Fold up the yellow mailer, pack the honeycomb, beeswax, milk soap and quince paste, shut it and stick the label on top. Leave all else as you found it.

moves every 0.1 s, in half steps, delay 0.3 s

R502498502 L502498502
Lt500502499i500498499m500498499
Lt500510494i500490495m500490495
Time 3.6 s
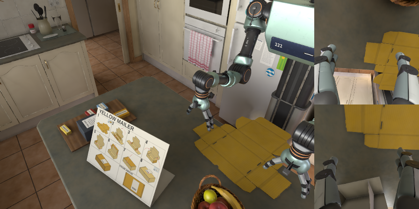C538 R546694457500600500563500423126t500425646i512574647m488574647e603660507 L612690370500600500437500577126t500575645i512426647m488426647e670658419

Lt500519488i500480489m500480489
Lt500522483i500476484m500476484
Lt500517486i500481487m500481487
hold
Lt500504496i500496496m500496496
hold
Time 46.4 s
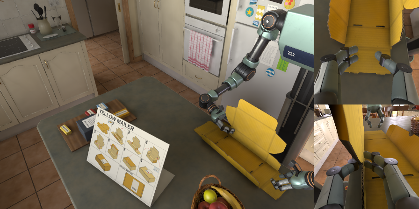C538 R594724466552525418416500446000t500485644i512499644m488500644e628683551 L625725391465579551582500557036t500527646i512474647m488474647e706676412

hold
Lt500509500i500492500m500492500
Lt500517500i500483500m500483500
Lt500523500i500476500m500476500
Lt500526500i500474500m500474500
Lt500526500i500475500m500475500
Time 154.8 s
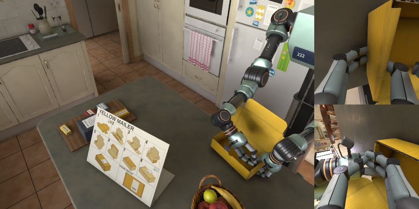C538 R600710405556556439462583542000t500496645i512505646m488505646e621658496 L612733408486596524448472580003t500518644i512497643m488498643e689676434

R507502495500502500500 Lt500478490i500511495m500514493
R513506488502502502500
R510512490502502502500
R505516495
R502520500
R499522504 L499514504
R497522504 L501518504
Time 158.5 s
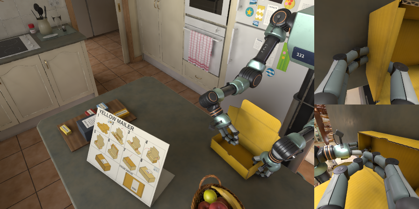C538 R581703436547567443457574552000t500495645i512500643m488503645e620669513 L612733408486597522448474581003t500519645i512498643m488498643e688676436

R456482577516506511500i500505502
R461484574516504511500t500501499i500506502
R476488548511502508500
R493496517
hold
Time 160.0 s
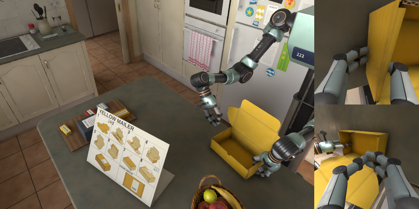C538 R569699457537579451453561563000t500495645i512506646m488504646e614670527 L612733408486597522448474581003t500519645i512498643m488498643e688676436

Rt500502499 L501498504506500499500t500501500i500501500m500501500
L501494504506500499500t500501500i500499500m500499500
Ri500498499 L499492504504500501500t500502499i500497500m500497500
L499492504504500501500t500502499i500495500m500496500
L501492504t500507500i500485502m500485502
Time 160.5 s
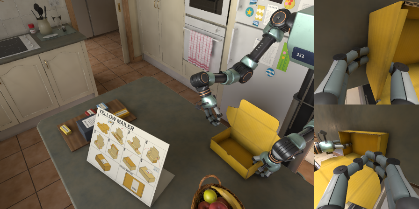C538 R569699457537579451453561563000t500495645i512505646m488504646e614670527 L611733409487596525448472581007t500522646i512498643m488498643e688675435

L502494502t500513500i500477503m500476503
Lt500509501
Lt500502500
Lt500497500i500494501
Lm500497501
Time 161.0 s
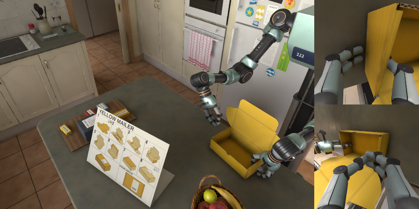C538 R569699457537579451453561563000t500495645i512505646m488504646e614670527 L611732409487596526448471580041t500533646i512475646m488475646e688675435

Li500496501
hold
R502498500 Li500496501m500498500
Li500496501m500497500
R510506502496502497500 L504488501
R524520505493504494500 L502464500502500500500i500495501
R533532509489506492500 L500444500504500503500i500498500m500499500
R534536511487506491500 L502436500503498505500i500501500m500501500
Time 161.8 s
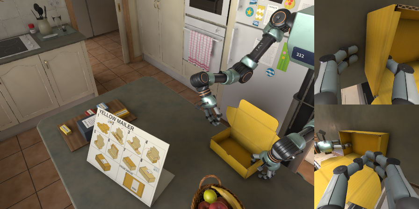C538 R569700457537578450453562563000t500495645i512505646m488504646e614670527 L611731409487596526448471580042t500530645i512471647m488471646e688675435

R533536511489506494500 L504436499506498509500
R525532507491504494500 L505436497512498513500i500502500
R518530502 L502436490519500516500
R511526498498502498500 L495440485527500520500
R504522499 L489444482533500521500
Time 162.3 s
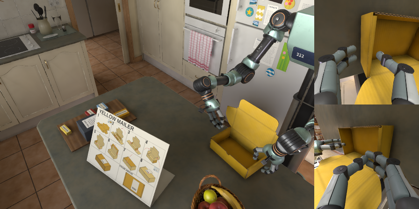C538 R577708459539571442460570559000t500495645i512505646m488504646e622676535 L611717409482594530448465578043t500530645i512470647m488471646e689676433

R502522502 L486444479536500524500
R501524504 L487456483529500520500
R501524506 L493476493516500511500
R498526508 L500490500
R498532508500500500500 L500498500502500500500
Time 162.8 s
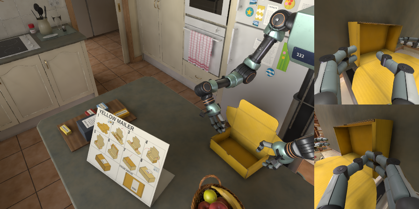C538 R578716459540569440462572558000t500495645i512503645m488503645e623677535 L608700405464576554458436564042t500530645i512471647m488471646e692673418

R498536508
R499536506t500505498i500507504m500508504
R499536506t500510496i500506504m500507504
Rt500522490i500501501m500502501
Rt500531484i500497498m500497498
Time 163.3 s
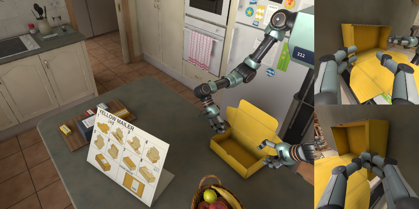C538 R577718460539568439461573556000t500490646i512494641m488494641e622676536 L608699405463574556459433562042t500530645i512471647m488471646e692672417

Ri500497498
hold
hold
Rt500531484
hold
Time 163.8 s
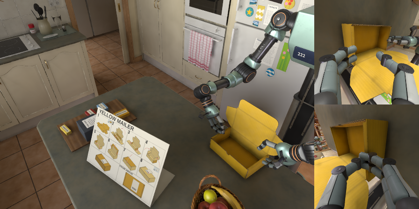C538 R577718460539568438461573556000t500490646i512492640m488492640e622676536 L608699405463574556459433562042t500530645i512471647m488471646e692672417

hold
L492502500
hold
hold
L496500499
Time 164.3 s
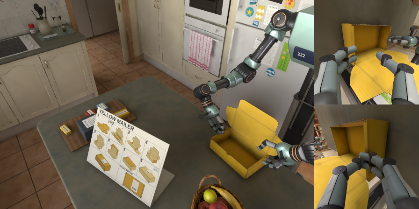C538 R577718460539568438461573556000t500491647i512493640m488492640e622676536 L608699405463574556459433562042t500530645i512471647m488471646e692672417

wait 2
R504514503t500524487i500502501m500503501 L511466466504498503500
R502496500t500495500i500527509m500527509 L528430432507498507500
R503480496t500464502i500553508m500553508 L534416421506496509500
R503466496t500446500i500556506m500558506 L532420431506494511500
R494458511505500503500t500457498i500554502m500557501 L518430451497496516500
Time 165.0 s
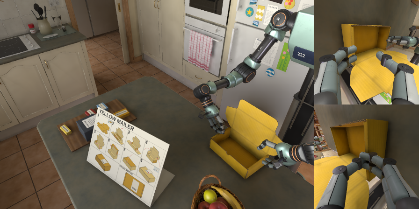C538 R577717460540569439462573557000t500493646i512497642m488497641e622676536 L610692398461572557460431560042t500530645i512471647m488471646e694670410

R478456528509500504500t500478496i500547497m500550496 L498442471488496520500
R458448549511500506500i500542492m500543492 L476458499480490531500
R443434568512498513500i500515496m500515496 L465466522475482544500
R447434589510490522500t500499500i500496501m500495501 L474456538475480552500
R457442602506482530500i500489503m500487504 L487438542477480554500
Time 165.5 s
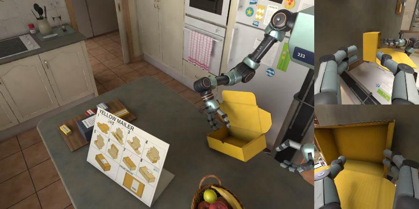C538 R574707462538573442460569561102t500442646i512560647m488562646e618674538 L612676385449568552467428561042t500530645i512471647m488471646e702668400

R462448607505478534500i500491503 L499424545479482555500
R464454607505476536500i500495501 L507416546481484555500
R466456605507472534500m500497501 L515410546483486554500
R468454608509468535500m500498500 L523406546486488550500
R472456609514464533500 L525422538490490541500
